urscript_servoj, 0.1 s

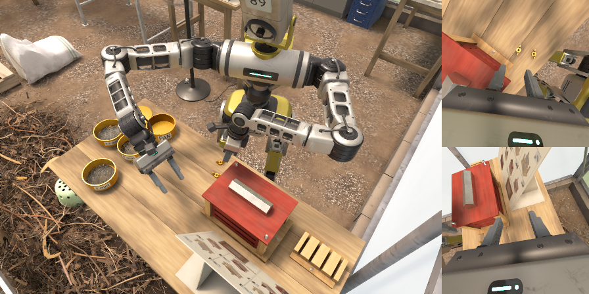R joints 100 64 -102 103 -64 44 -32, 505 -188 247, 35 62 -70, 87 -49 0, 56. L joints 90 13 -91 114 -93 78 13, 309 -59 185, 1 -20 -98, -100 -3 0, 40. Torso joints 441. Base. Camera 916 61 1012, -60 -14 -79, -25 97 1
servoj([1.7417, 1.1170, -1.7887, 1.8047, -1.1214, 0.7755, -0.5574]) # right
rq_move(126) # right
servoj([1.5738, 0.2258, -1.5911, 1.9982, -1.6276, 1.3545, 0.2330]) # left
rq_move(163) # left
set_torso([0.441])
set_base([0.000, 0.000, 0.0000])

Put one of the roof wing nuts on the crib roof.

servoj([1.7453, 1.1197, -1.7915, 1.8055, -1.1356, 0.7730, -0.5459]) # right
servoj([1.5259, 0.0516, -1.6843, 1.8496, -1.6638, 1.3792, 0.2270]) # left
set_base([0.000, 0.000, 0.0001])
